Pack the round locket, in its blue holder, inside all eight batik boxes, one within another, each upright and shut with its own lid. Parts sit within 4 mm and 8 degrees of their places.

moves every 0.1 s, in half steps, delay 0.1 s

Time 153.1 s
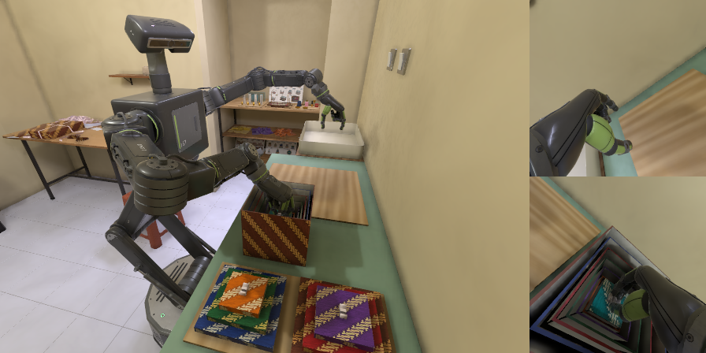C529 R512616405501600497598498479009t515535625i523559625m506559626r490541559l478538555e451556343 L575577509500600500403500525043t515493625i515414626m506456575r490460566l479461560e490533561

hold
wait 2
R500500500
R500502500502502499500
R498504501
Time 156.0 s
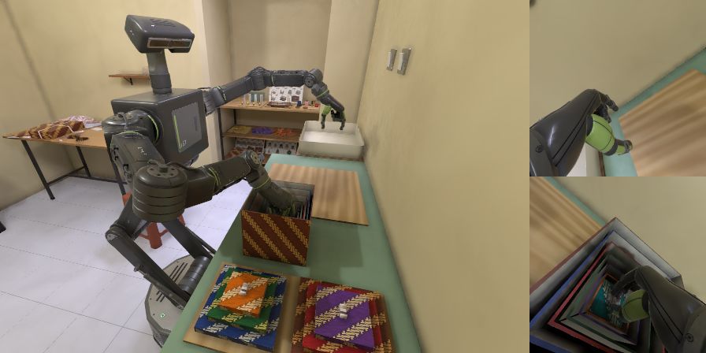C529 R512622405500600502598501478014t515532625i523561625m506561626r490541559l478538555e450559343 L575577509500600500403500525043t515493625i515414626m506456575r490460566l479461560e490533561

R497448499t500498500i501502500m500502500r500500504
R499426498l501500502
R499408498r500500502
R499396498r500500502l500500501
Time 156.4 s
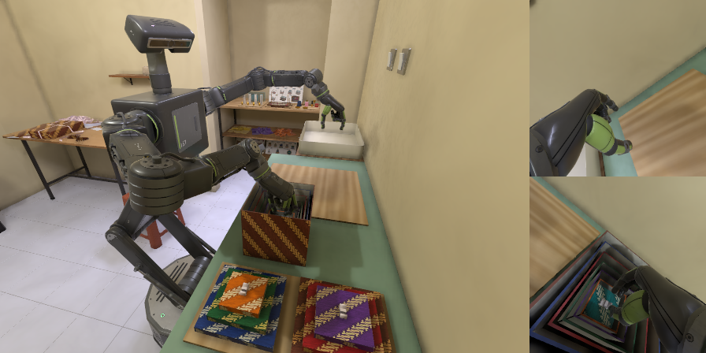C529 R513611405500600502598501478022t515528625i524565625m506565626r490541563l479538557e449554342 L575577509500600500403500525043t515493625i515414626m506456575r490460566l479461560e490533561

R496398493r500500502l500501501
R492408484
R484428463r500499501l500501501
R476454442r500499501
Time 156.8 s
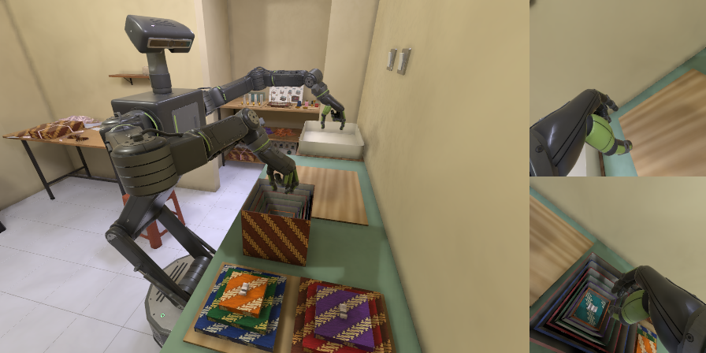C529 R512590403500600502598501478022t515528625i524565625m506565626r490541565l479539558e447543341 L575577509500600500403500525043t515493625i515414626m506456575r490460566l479461560e490533561

R469490425l500500501
R465518418e421514460
R463538415
R464544412
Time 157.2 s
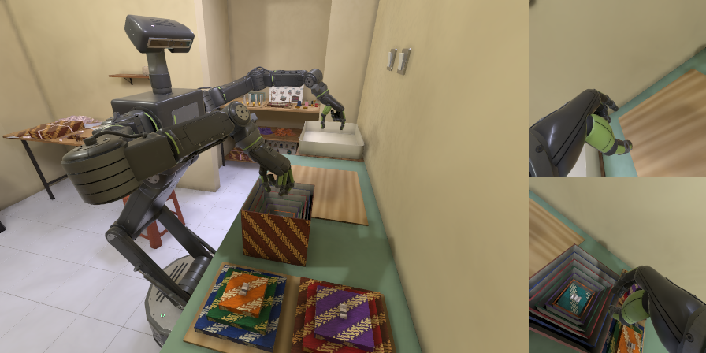C529 R506587388500600502598501478022t515528625i524565625m506565626r490540566l478539559e432544333 L574577508500600500403500525043t515493625i515414626m506456575r490460566l479461560e490533561

R464550412498500501500
R463552415
R464554416
R465556418
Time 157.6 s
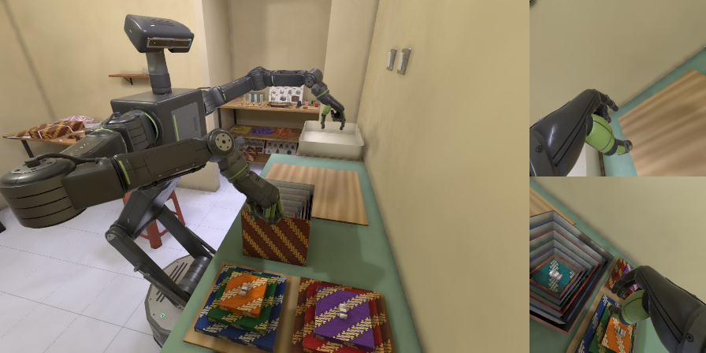C529 R498597369499600501598501479022t515528625i524565625m506565626r490540566l478539559e412550327 L574577508500600500403500525043t515493625i515414626m506456575r490460566l479461560e490533561

R465556418
R466556420499502498500
R472558433
R478556450
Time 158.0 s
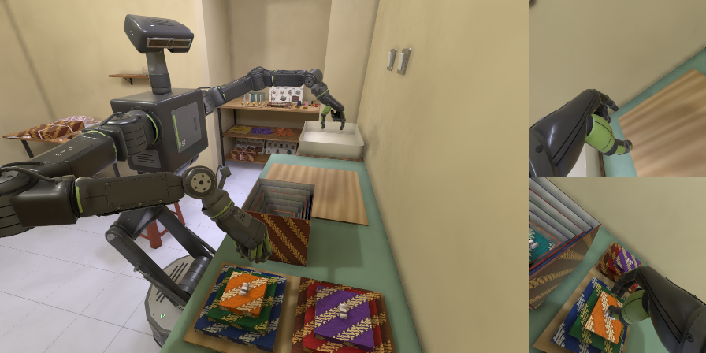C529 R491610351500600501598501478022t515528625i524565625m506565626r490540566l478539559e395553327 L574577508500600500403500525043t515493625i515414626m506456575r490460566l479461560e490533561

R487550472
R494540490
R497524499
R498508501
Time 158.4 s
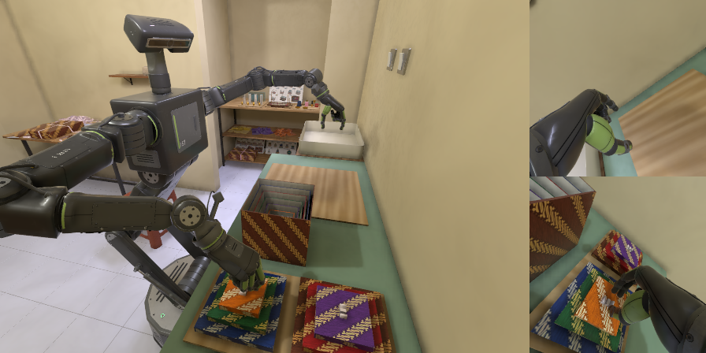C529 R488622343500600501598500478022t515528625i524565625m506565626r490540566l478539559e392555327 L574577508500600501403500525043t515493625i515414626m506456575r490460566l479461560e490533560

R499500503
hold
hold
R498498501
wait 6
R498498504
hold
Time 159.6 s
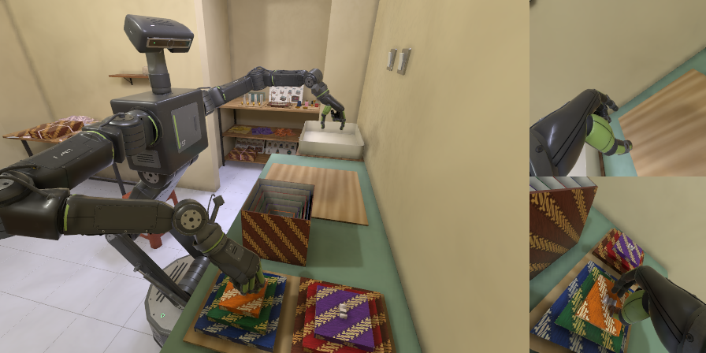C529 R488623343500600501597500478022t515528625i524565625m506565626r490540566l478539559e392555327 L574577508500600501403500525043t515493625i515414626m506456575r490460566l479461560e490533560

R498502504
R497506502
R498508501
R498506501
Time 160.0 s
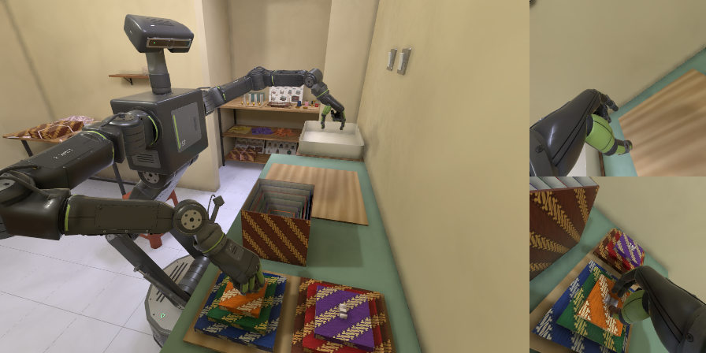C529 R488624344500600501598500478022t515528625i524565625m506565626r490540566l478539559e392555327 L574577508500600501403500525043t515493625i515414626m506456575r490460566l479461560e490533560

R498506501
R498508501
R498508501
R498506501
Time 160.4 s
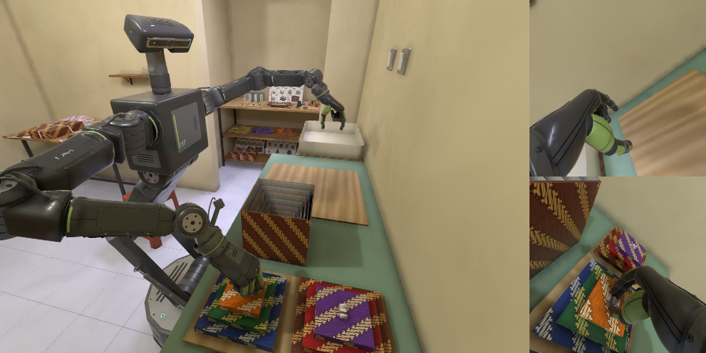C529 R488626344500600501597500478022t515528625i524565625m506565626r490540566l478539559e393555327 L574577508500600501403500525043t515493625i515414626m506456575r490460566l479461560e490533560

R498506501
R498498501t500501500
hold
hold
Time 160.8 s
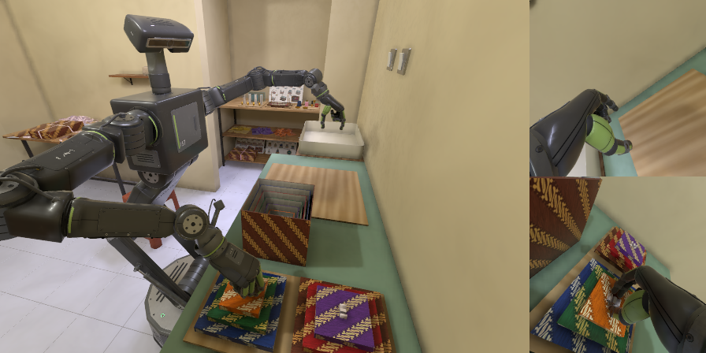C529 R488627344500600501597500478021t515528625i524565625m506565626r490540566l478539559e393555327 L574577508500600500403500525043t515493625i515414626m506456575r490460566l479461560e490533560

hold
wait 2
Rt500506500i500495500m500495500
R497498499
Rt500506500i500495500m500494500
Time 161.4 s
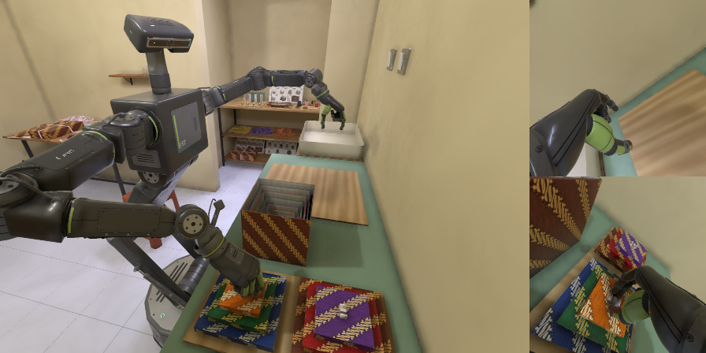C529 R488627344500600501597500478019t515530625i524564625m506564626r490540566l478539559e393555327 L574577508500600501403500525043t515493625i515414626m506456575r490460566l479461560e490533560

Rt500506500i500495500m500494500
R498498501t500503499i500499500m500498499
Rt501509497i499497499m500497498r500500499l500500499
Rt501515494i499495497m500494496r500500497l501500497
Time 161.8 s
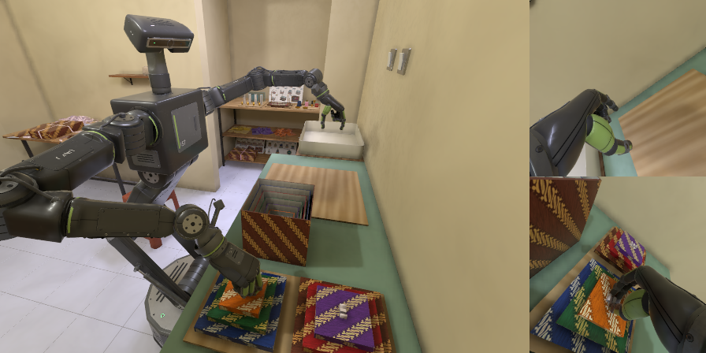C529 R488627344500600501597500478011t515534626i524560626m506559626r490540566l478539559e393555327 L574577508500600501403500525043t515493625i515414626m506456575r490460566l479461560e490532560

Rt502517494i499493497m499492496
Rr500500497l501501497
Ri498492498r500500497l501501497
Rr500500497
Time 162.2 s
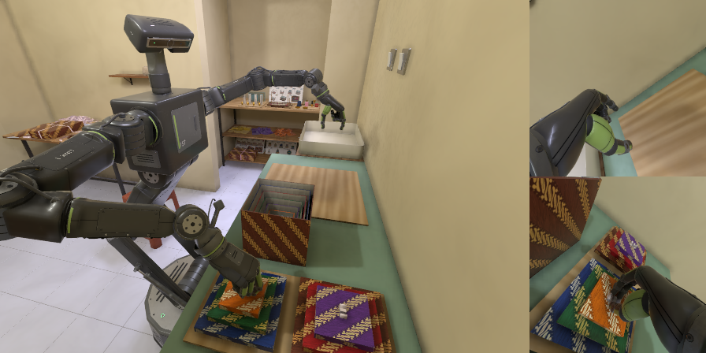C529 R488627344500600501597500478009t515536624i524560625m506560625r490540563l479539556e393555327 L574577508500600501403500525043t515493625i515414626m506456575r490460566l479461560e490533560

Rt501516495m500492497r500500497l500500498
hold
Ri499492497r500501498l501498500
Rl501499501
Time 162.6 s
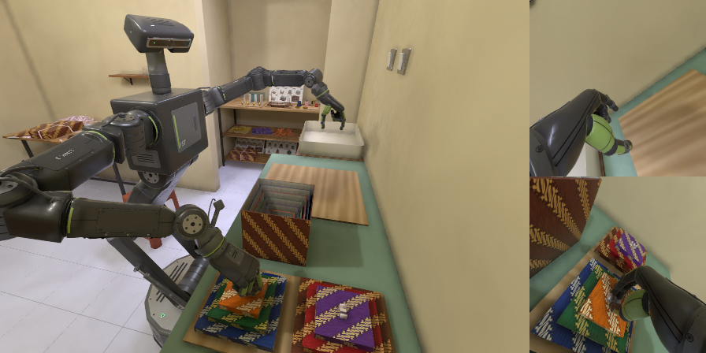C529 R488627344500600501597500478009t515535625i523560625m506559625r490540559l479540553e393555327 L574577508500600501403500525043t515493625i515414626m506456575r490460566l479461560e490532560

Rl501499501
hold
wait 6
R498488501
R498474501
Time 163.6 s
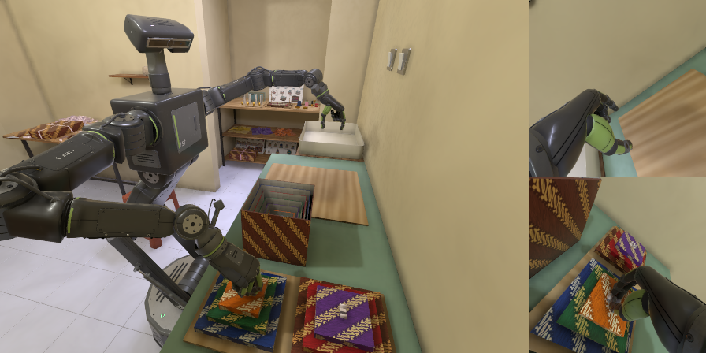C529 R488627344500600501597500478009t515535625i523559625m506559625r491541559l479538554e393555327 L574577508500600501403500525043t515493625i515414626m506456575r490460566l479461560e490533560

R499454503
R501436506
R508424524498500501500
R514422541
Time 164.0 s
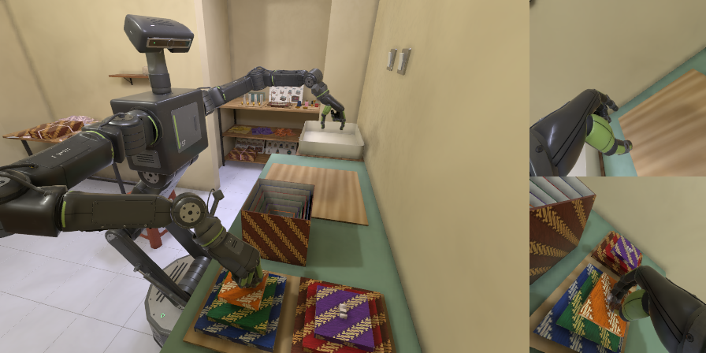C529 R488618344500600501597500478009t515535625i523559625m506559625r491541559l479538554e391554327 L574577508500600501403500525043t515493625i515414626m506456575r490460566l479461560e490532560

R520420554
R522420557499498498500
R523420559
R521426560497500499500
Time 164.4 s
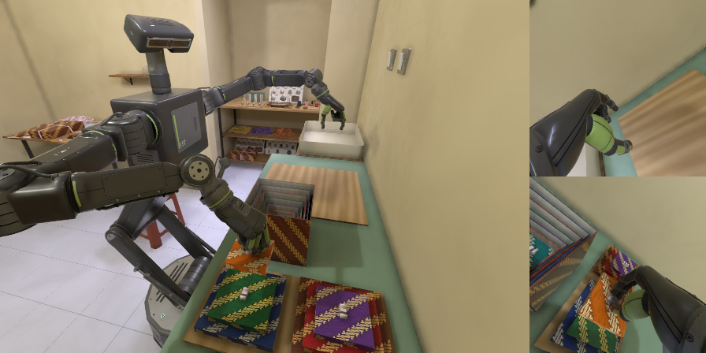C529 R492601355501600500598499478009t515535625i523559625m506559625r491541559l479538554e398553327 L575577508500600501403500525043t515493625i515414626m506456575r490460566l479461560e490532560

R523440566497500499500e569478504
R528454575
R530460582497498499500
R532462589496498498500
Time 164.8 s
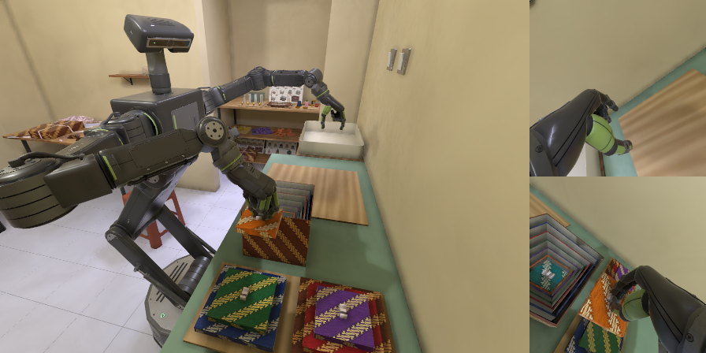C529 R498587369501600499598499478009t515535625i523559625m506559625r491541559l479538554e413548327 L574577508500600501403500525043t515493625i515414626m506456575r490460566l479461560e490532560

R533464590
R532466589499500498500
R529472583497500499500e589472544
R527486577496500498500e578474545
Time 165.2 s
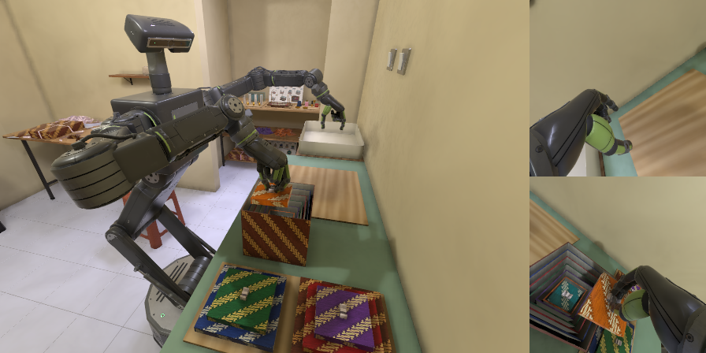C529 R506580389502600497598497479009t515535625i523559625m506559625r491541559l479538554e434543334 L575577508500600501403500525043t515493625i515414626m506456575r490460566l479461560e490532561

R523514566
R519542552499498498500
R510568531
R501582513
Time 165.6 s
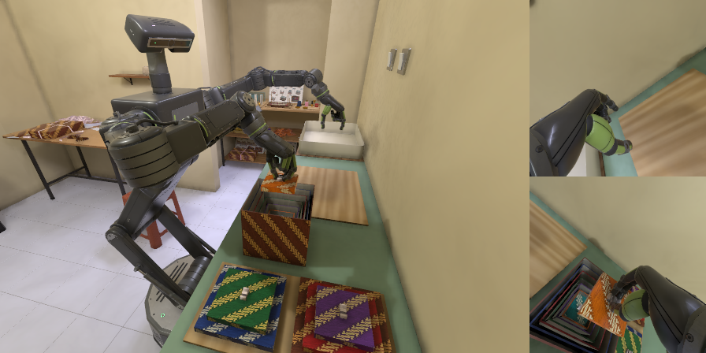C529 R512583404503600494598496480009t515535625i523559625m506559625r491541558l479538554e449541343 L575577509500600500403500525043t515493625i515414626m506456575r490460566l479461560e490532561

R498582504
R497572499
R497556499
R497542499
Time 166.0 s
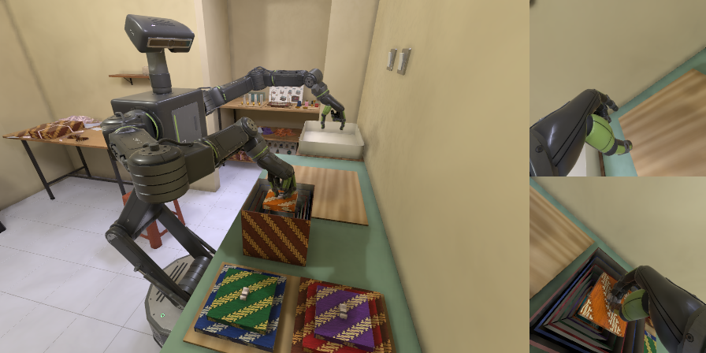C529 R512600406503600495598496480009t515535625i523559625m506559625r491541558l479538554e451550344 L575577508500600500403500525043t515493625i515414626m506456575r490460566l479461560e490532561

R497524499
R496510498
hold
hold
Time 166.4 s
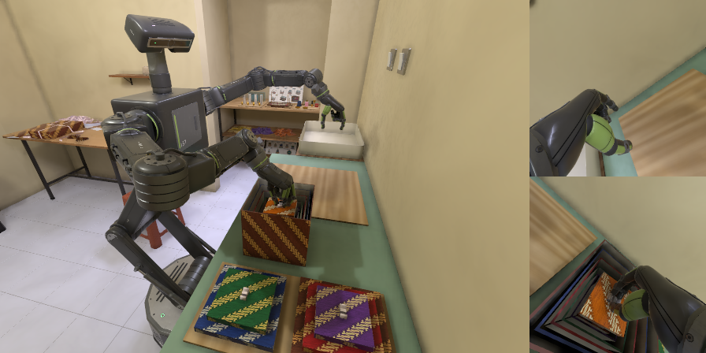C529 R512607406503600495598496480009t515535625i523559625m506559625r491541559l479538554e451554343 L575577509500600500403500525043t515493625i515414626m506456575r490460566l479461560e490532561

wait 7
R496500498
R497502499
R497506499
R499506498
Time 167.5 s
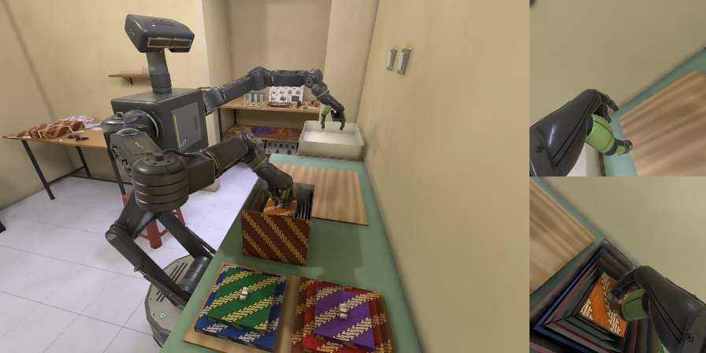C529 R512607405503600495598496480009t515535625i523559625m506559625r491541558l479538554e451554343 L575577509500600500403500525043t515493625i515414626m506456575r490460566l479461560e490532561

R499506498500502500500
R497506499
R496506500
R496506500
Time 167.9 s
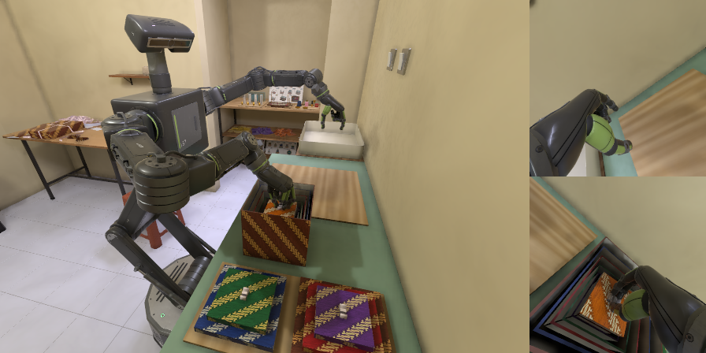C529 R512609405503600495598496479009t515535625i523559625m506559625r491541559l479538554e451555344 L575577509500600500403500525043t515493625i515414626m506456575r490460566l479461560e490532561

R496506500
R496506500500498500500
R496506500
R497506499
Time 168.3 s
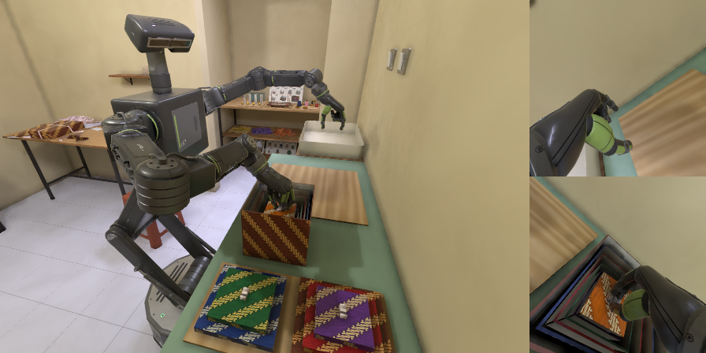C529 R512611406503600495598496480009t515535625i523559625m506559625r491541558l479538554e451556344 L575577509500600500403500525043t515493625i515414626m506456575r490460566l479461560e490532561

R497508499
R497508499
R497508499
R500506496
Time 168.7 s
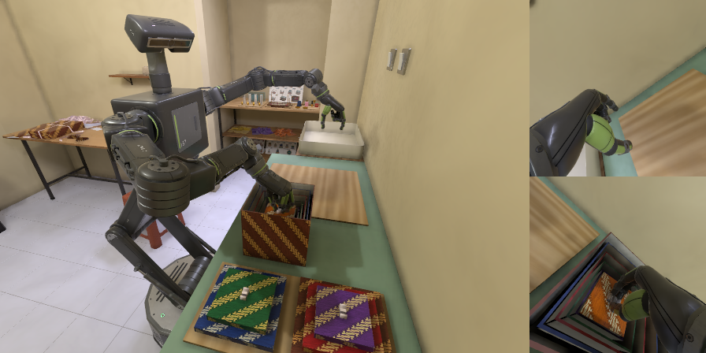C529 R512613406503600494598496480009t515535625i523559625m506559625r491541559l479538554e451557344 L575577509500600500403500525043t515493625i515414626m506456575r490460566l479461560e490532561

R501504494
R500504496502500499500
R498504497503500501500
R496506498
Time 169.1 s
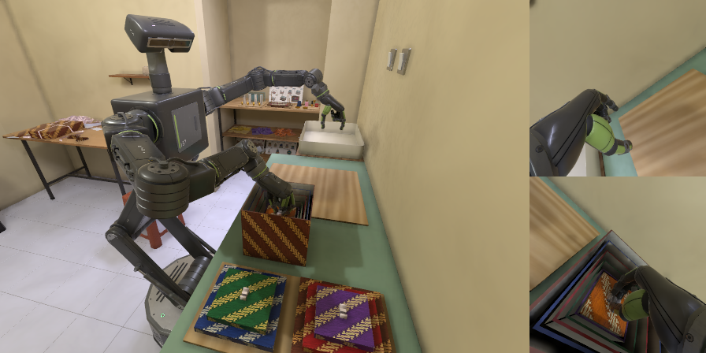C529 R512615405503600495598496480009t515535625i523559625m506559625r491541558l479538554e451558343 L575577509500600500403500525043t515493625i515414626m506456575r490460566l479461560e490532561

R499506498503500501500
R500506500
R500506500504500502500
R499508498508500505500
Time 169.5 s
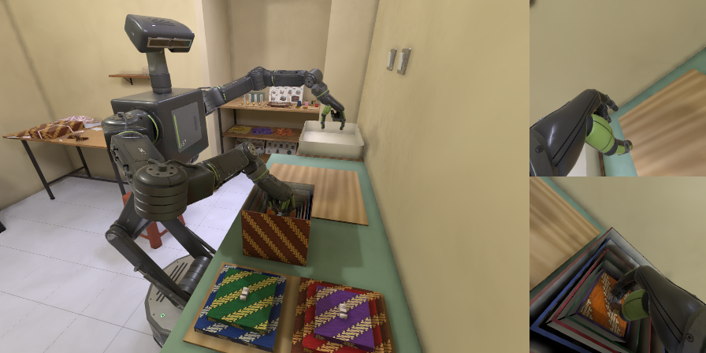C529 R512616405502600497598497480009t515535625i523559625m506559625r491541558l479538554e450559343 L575577509500600500403500525043t515493625i515414626m506456575r490460566l479461560e490532561

R501504497508500505500
R499500498
hold
hold
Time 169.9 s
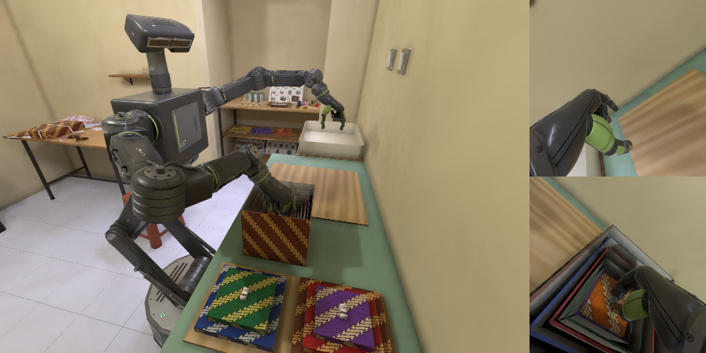C529 R512618405499600501598501480009t515535625i523559625m506559625r491541559l479538554e450560342 L575577508500600500403500525043t515493625i515414626m506456575r490460566l479461560e490532561

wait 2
Rt501508498i499496499m500496499
R497496499t499500500i500499500m500499500
R497494499t500498500i500502500m500502500
R497490499t500496500i500504500m500504500
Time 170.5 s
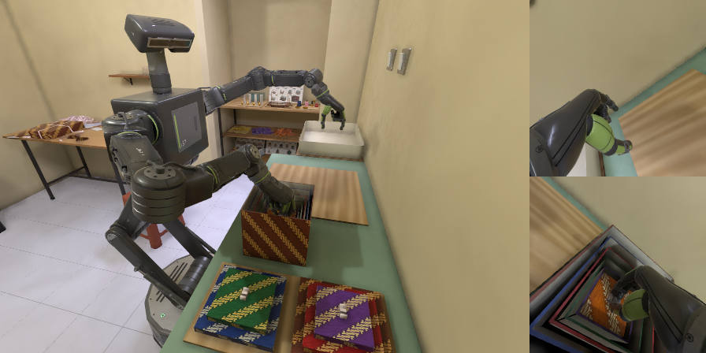C529 R512617405499600501598501480011t515534625i523560626m506560626r491541558l479538554e449559342 L575577509500600500403500525043t515493625i515414626m506456575r490460566l479461560e490532561

R497484499t500494499i500506499m500506499r500500502l500500501
R499474498i500504500m500504500r500499504l500500503
R499452498t500498500i500501500
R497430499r500500504
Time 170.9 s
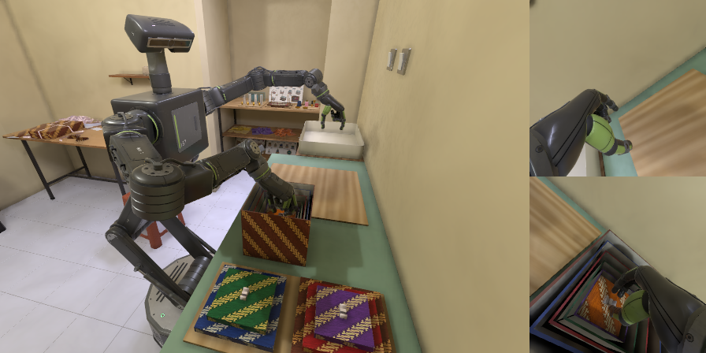C529 R512613405499600501598501480022t515528624i523566625m506565625r491540561l479538556e449558342 L575577509500600500403500525043t515493625i515414626m506456575r490460566l479461560e490532561

R497410499m500499500r499501503l500500501
R500402496r500500502l500500501
R505408485r500500502l500500501
R510422470e484456493
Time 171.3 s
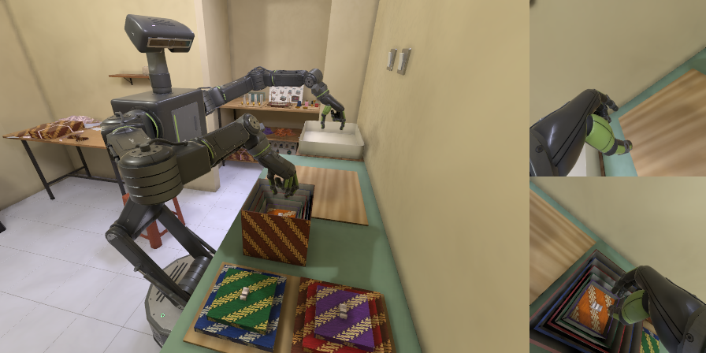C529 R513594404500600501598500480021t515528625i523565625m506565626r490540565l479538558e449549342 L574577509500600500403500525043t515493625i515414626m506456575r490460566l479461560e490532561

R519448451l500501501e474474485
R527474434500502500500
R531504422l500501501
R533524413
